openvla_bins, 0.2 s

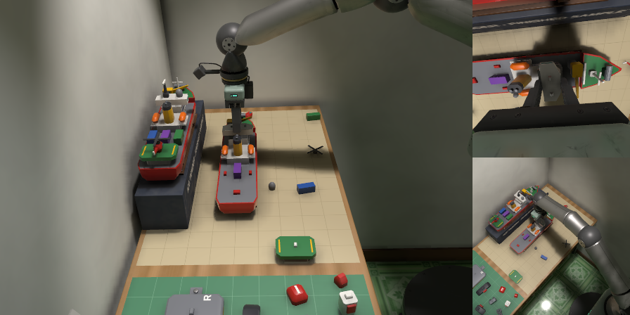R 2 -89 1098, 5 84 55, 4 -55 84, 35. Camera 649, -6 -83 -55

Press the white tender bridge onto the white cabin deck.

128 128 128 128 128 128 71
